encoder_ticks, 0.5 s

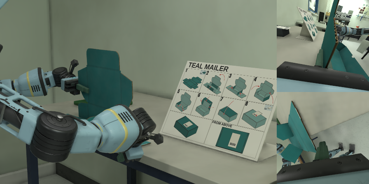R joints 81 52 -56 83 108 -69 19, 551 -256 764, 4 69 -72, -5 -72 -70, 0. L joints 75 40 -35 80 126 -62 -73, 616 177 915, 21 -96 -15, -98 -21 -3, 3. Torso joints 343. Base. Camera -49 -1476 1235, 47 86 -18, 88 -48 -1
2966,2644,1409,2994,3279,1262,2261,0,2905,2504,1653,2957,3478,1344,1217,3,343,0,0,2048

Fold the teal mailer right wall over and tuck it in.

3017,2650,1424,3104,3252,1249,2407,22,2900,2498,1645,2944,3474,1340,1215,0,343,0,0,2048
